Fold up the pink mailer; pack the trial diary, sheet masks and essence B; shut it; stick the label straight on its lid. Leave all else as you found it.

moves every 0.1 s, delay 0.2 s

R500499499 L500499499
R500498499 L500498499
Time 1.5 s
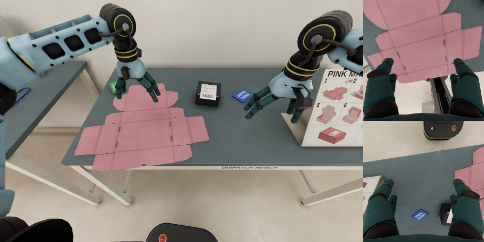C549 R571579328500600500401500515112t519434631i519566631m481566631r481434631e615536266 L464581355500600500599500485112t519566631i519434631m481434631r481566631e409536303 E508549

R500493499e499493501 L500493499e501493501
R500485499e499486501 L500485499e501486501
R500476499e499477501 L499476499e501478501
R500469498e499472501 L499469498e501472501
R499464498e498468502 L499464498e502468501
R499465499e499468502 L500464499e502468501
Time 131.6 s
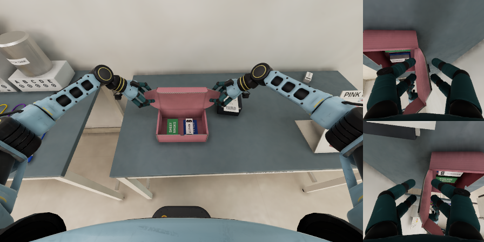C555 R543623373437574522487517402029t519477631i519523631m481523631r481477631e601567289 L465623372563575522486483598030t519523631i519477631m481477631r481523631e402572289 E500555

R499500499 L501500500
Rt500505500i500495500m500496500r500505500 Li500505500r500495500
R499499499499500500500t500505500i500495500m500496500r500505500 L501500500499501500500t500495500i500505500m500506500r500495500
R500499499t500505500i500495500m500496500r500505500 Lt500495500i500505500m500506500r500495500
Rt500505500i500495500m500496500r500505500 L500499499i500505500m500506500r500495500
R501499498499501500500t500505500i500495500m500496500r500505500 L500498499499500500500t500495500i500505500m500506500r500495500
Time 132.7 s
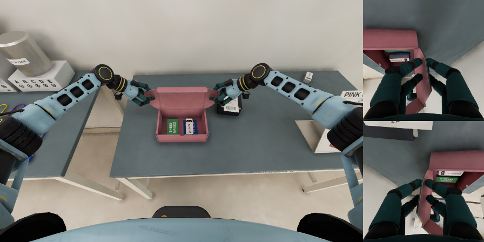C555 R543624372440575526477515404001t519492632i519509631m481512631r481491631e603565287 L465623372561576525479485597003t519510631i519491631m481492632r481509631e401572288 E500555

R490499477494548503500t500500499m500498500 L511499477495452497500t500493497i500507496m500511495r500493496
R485499477493549506500t500509496i500491496m500491496r500508496 L515499478494450494500t500485493i500515491m500520490r500486492
R481498480494550508500t500517493i500482491m500483491r500515492 L518498481494449492500t500480490i500520487m500527485r500480487
R479498484495551509500t500521490i500477487m500477487r500521487 L521498485495449492500t500482491i500518489m500525486r500479488e513513507
R477498487498554508500i500477487r500521487 L523498488498447492500
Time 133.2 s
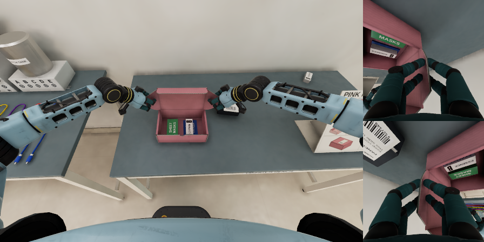C555 R540624365461578550427507432000t518492631i519506631m481510631r481495631e610559283 L468624365539577550427492568000t519510631i519496629m481493631r481507630e394571283 E500555

R476497491501556506500t500517491i500477486 L525498490501445494500t500484492m500523487
R475497493504555505500i500477487e458523528 L525498493503445495500i500519489
R476498495506552503500 L523499494505448497500
R481500494509542503500 L519501494508458497500i500520488m500522488r500477487
R486503490513531503500 L514504490512469498500
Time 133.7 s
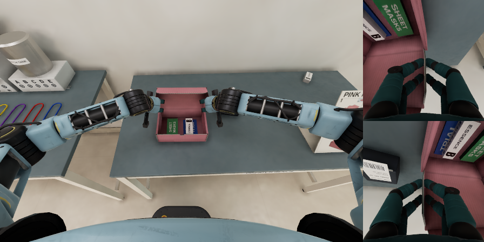C555 R532624362497576565400500495000t519494631i519507631m481509630r481495631e600567290 L476624362503576565400499506000t519509630i519495630m481495631r481508631e407579289 E500555

R492508485520518502500 L508509485519482498500
R497513480527508501500 L504514480526493500500
R501518477533499499500 L500519476532502501500e492518481
R503523476536493498500 L497524475536507503500
R504526477538490496500e500527484 L496528477537510505500
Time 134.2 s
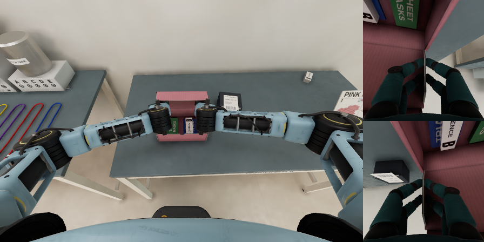C555 R529627357514558580402495520000t519494631i519507631m481509630r481495631e592575291 L478626358487557581402505481000t519509630i519495630m481494631r481508631e414587288 E500555

R504527480536489495500 L496529479535511506500
R502520485527491496500 L497522485526509505500
hold
hold
R499500497 L500502497502501501500
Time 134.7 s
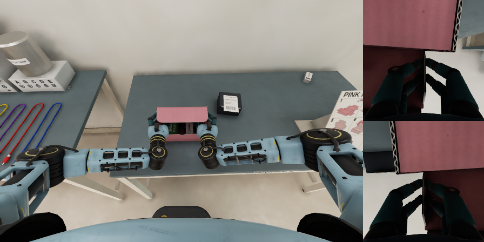C555 R531635351506521598400495507000t519494631i519507631m481509630r481495630e592584287 L477635352496520598400505494000t519509630i519495630m481494631r481508631e411593281 E500555

hold
hold
R499498499t500512494i500482490m500484492r500516491
R499498498t500504498i500494497m500495497r500506497
R499498497t500499500i500501500m500501500r500499500
R499498496t500497500i500503500m500503500r500497500
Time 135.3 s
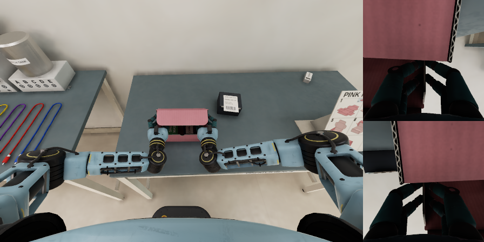C555 R531636350505519598400495506000t519493631i519508631m481509630r481494631e592585286 L477635351497518598400505496000t519509630i519495630m481494631r481508631e411594281 E500555

Rt500495500i500505500m500505500r500496500
R500498494t500483499i500517499m500517500r500483499
R500497483500500499500t500470498i500527500m500528501r500468498 Lt500485493i500519489m500523486r500477486
R501496470500499498500t500464497i500530500m500530501r500465499
R502496460500498498500t500478499m500520500r500477500
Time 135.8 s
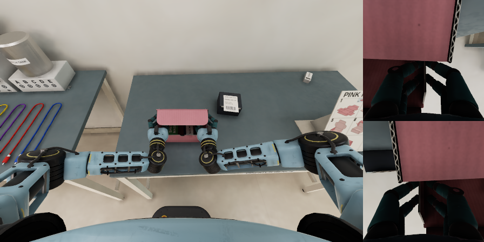C555 R530635348505519598400495506029t519476631i519521631m481523631r481479631e592585286 L477635351496519598400505496000t519509630i519495630m481494631r481508631e411594281 E500555

R507495457t500492500r500490500e512501491
R525494465498502505500t500502501e524493487
R546491476494508511500t500503501e538484480
R559484488491513519500e547474474
R559474497488518524500
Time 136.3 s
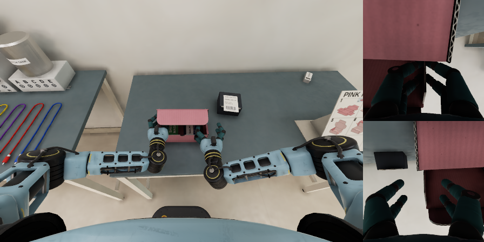C555 R536633335504521598400493506070t519456630i519543631m481543631r481457631e600584281 L477635351496519598400504496000t519509630i519495630m481494631r481507631e411594281 E500555

R539458507486521529500
R516445514484523532500
R495437519483524534500e503476512
R481438519482524535500e491481523
R466449516482524535500e476490533
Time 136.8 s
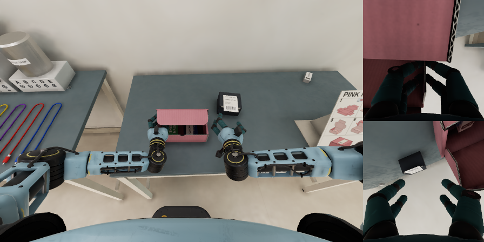C555 R549616338519546587418458539070t519457631i519543631m481543631r481457631e612573275 L477635351496519598400504495000t519509630i519495630m481494631r481507631e411594281 E500555

R453463511481524535500
R441477506481524535500
R433487503481524535500
R429493502482524536500
R429497501482523535500e442518523
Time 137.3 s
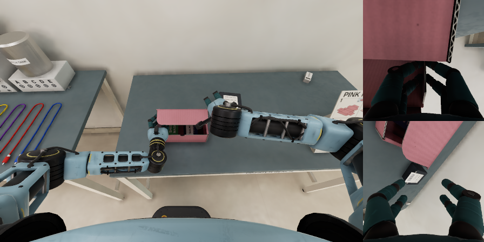C555 R530605342515573567461443572070t519457631i519543631m481543631r481457631e598573289 L477635351496519598400504495000t519509630i519495630m481494631r481507631e411594281 E500555

R438504502481520530500
R451512503481516524500
R469522504482511515500
R484527505484506508500
R494522503
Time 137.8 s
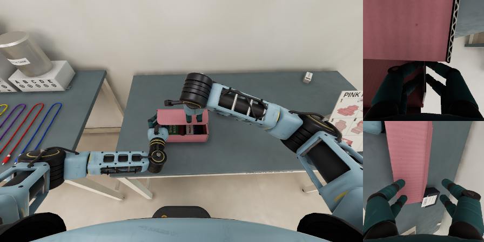C555 R511608343502589546498454589070t519457631i519543631m481543631r481457631e580579295 L477635351496519598400504495000t519509630i519495630m481494631r481507631e412594281 E500555

R499514502494500501500
hold
hold
R501500499
hold
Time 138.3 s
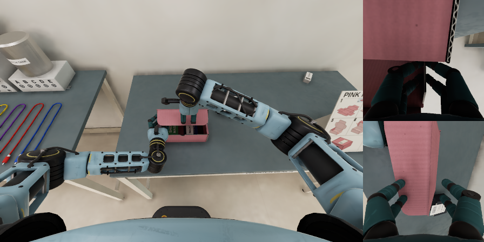C555 R509613344500593537501463593070t519457631i519543631m481543631r481457631e577581295 L477635351496519598400504495000t519509630i519495630m481494631r481507631e411594281 E500555

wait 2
L500499498t500493497i500510496m500513494r500487494
L500499497t500501500i500501500m500499500r500499500
L500499496t500502500i500498500m500498500r500502500
L501498496t500504500i500496500m500496500r500504500
L501498496t500510500i500487500m500487499r500511499
L501498494t500524500i500475501m500475499r500524500
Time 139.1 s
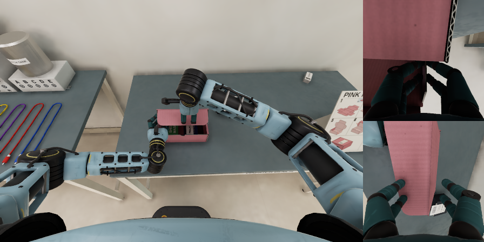C555 R509613344500593537500463593069t519457631i519543631m481543631r481457631e577581295 L477635350496518598400505495004t519513631i519493630m481491632r481511631e411594281 E500555

L501498482500500501500t500528499i500473501m500473499r500525500
L501497469500501501500t500517500m500481499
L501496458500502502500t500505500i500488500
L496496455499502502500e487501488
Rt500499501 L472496466495501502500e469487486
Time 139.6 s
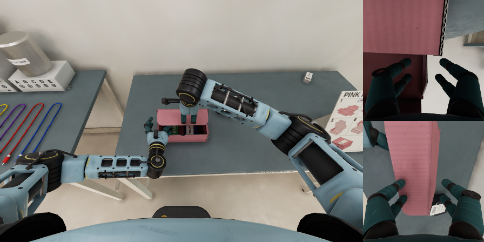C555 R509613344500593537500463593069t519457631i519543631m481543631r481457631e577581295 L477635343497519598400504496057t519538631i519466631m481464631r481535631e409595278 E500555

L447497479490500500500e452470481
L437498493483495493500
L443498501477490485500
L464498505474485477500
L483497508472481472500
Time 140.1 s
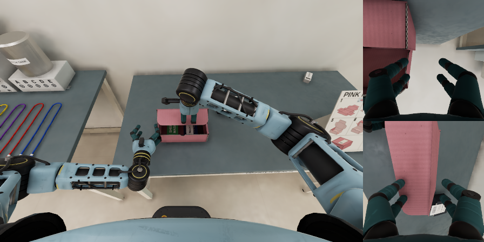C555 R509613345500593537500463593070t519456632i519543631m481543631r481457631e578581295 L461634335496533594400507493058t519537631i519463631m481463631r481537631e395585272 E500555

Rt500501499 L496497509472479470500
L501498510472478469500
L502499509472478468500
L502499509471478468500e498487510
L502499510471478467500
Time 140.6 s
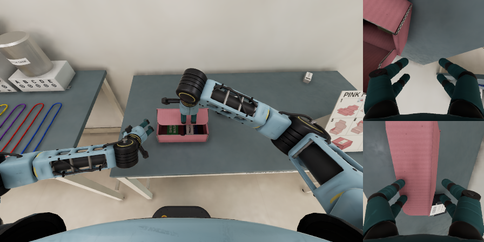C555 R509613344500593537500463593070t519457631i519543631m481543631r481457631e577581295 L457635339493568573415534460058t519537631i519463631m481463631r481537631e391580272 E500555

L502499510471478467500
L504499510471478467500
L506500510471478467500
L511502510470479467500
L516504511470480467500
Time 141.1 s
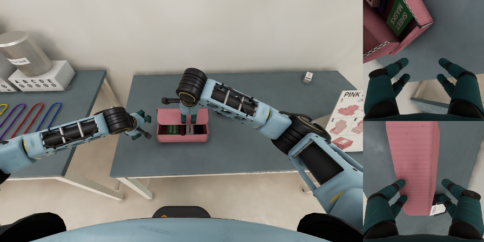C555 R509613344500593537500463593069t519457631i519543631m481543631r481457631e578581295 L458635342510590542449541424058t519537631i519463631m481463631r481537631e390576275 E500555

Rt500500501 L519506511470480468500
L521507511470481468500
Rt500499501 L521508511470481468500
L521509511471482469500
L518512508479486477500
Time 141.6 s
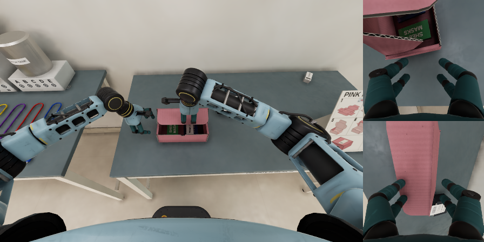C555 R509613344500593537500463593069t519457632i519543631m481543631r481457631e578581295 L465638346542590511486518403058t519537631i519463631m481463631r481537631e396579279 E500555

L513516504488492486500
Rt500500499 L508519500
L504520499
L502516498
hold
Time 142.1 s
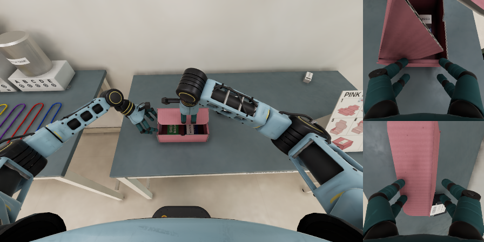C555 R509613344500593537500463593070t519457631i519543631m481543631r481457631e578581295 L470644348559581500500500400058t519537631i519463631m481463631r481537631e402585281 E500555

L502510498500500501500
hold
Lt498501501
L502509499
R501502501
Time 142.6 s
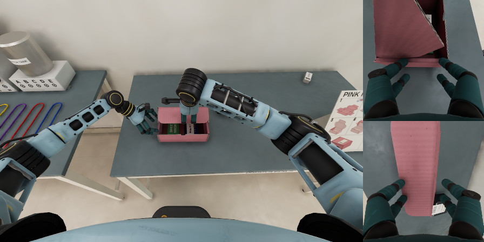C555 R509613345500593537500463593070t519457631i519543631m481543631r481457631e578581296 L470644349561580500500500400058t520537630i519463631m481463631r481537631e403585282 E500555

R503511503496500500500
R505522506493501500500 Lt497500501
R504528509490501500500
R503530511490500500500 Li500500501
R502529512490500500500 Lt498500501
R501527513491500501500
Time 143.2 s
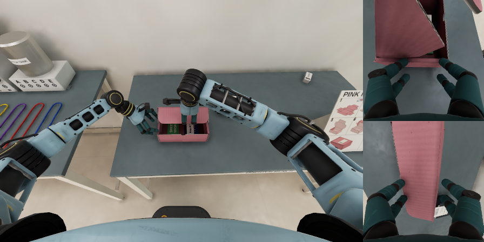C554 R510619347501595531501469595070t519457631i519543631m481543631r481457631e576582296 L470644349561580500500500400058t518537631i519463631m481463631r481537631e403585282 E500555

R502526511492500500500t499500501
R501525507492500501500r500501501 Lt499500501
R501524503493500500500t500502501i500498500
R501523500493500500500t500504500i500494500m500494500r500506500
R501522497493500500500t501509499i500486500m500486500r500514499
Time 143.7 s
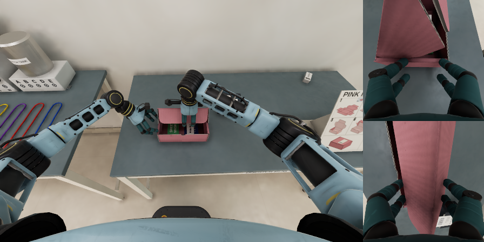C554 R510629350500598519501481598074t518455631i519546631m481546631r481455631e572584296 L470644349561580500500500400058t518537631i519463631m481463631r481537631e403585282 E500555

R501521494493500500500t500515499i500475499m500475499r500523498
R502520491493500500500t500516498i500471497m500471497r500524497
R502516491494500500500t500506499i500486499m500486499r500511499 Li500501501
R501511491t500496500i500498500m500498500r500499500
Rr500496500 Lt500499501i500500501
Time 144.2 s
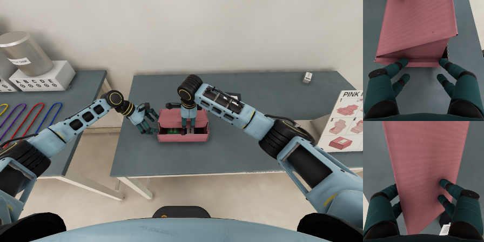C555 R510636349500599513502487599051t518468630i519536630m481536630r481469631e571585295 L470644349561579499500499400058t518538631i519464631m481463631r481537631e403585282 E500555

Rt500495501i500498501m500499501r500497500
Rt500497501i500498501m500499501r500499500
Rt500498500i500499501m500499501r500499500
Rt500498500i500500501m500500501r500499500
hold
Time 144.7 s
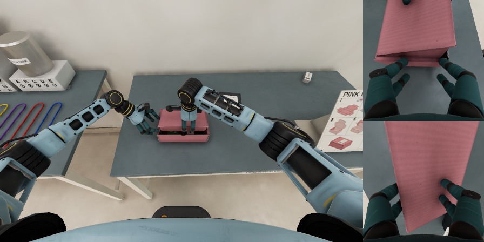C554 R510637347500599511502489599066t518459631i519541631m481541631r481460631e571586295 L469644349561580500500500400058t519537631i519463632m481463631r481537631e403585283 E500555

Ri500500501m500501500r500501500
Rt501500500r500501500 Lt499500500
Rt500501500i500499500r500502500 Li500501500
Rt500503500i500497500m500497500r500505500
Rt500505500i500495500m500495501r500508500
